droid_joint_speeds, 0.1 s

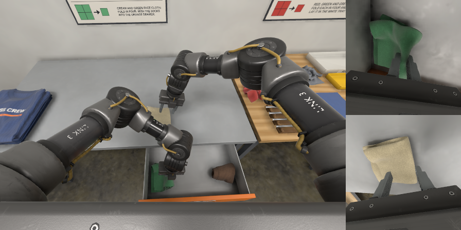R joints 87 -1 -114 66 -53 13 -21, 574 30 894, -1 26 -96, 5 -96 -26, 54. L joints 68 -11 -125 94 -69 -20 22, 302 19 740, -1 14 -99, 5 -99 -14, 15. Torso joints 800. Base. Head 0 54. Camera 123 0 1486, 58 0 -81, 0 -100 0

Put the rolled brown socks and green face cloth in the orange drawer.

[0.00, 0.00, 0.00, 0.00, 0.00, 0.00, 0.00, 0.51, -0.10, -0.01, -0.05, -0.20, 0.15, -0.03, -0.27, 0.92, -0.002, 0.000, 0.000, 0.00, 0.00, 0.00]
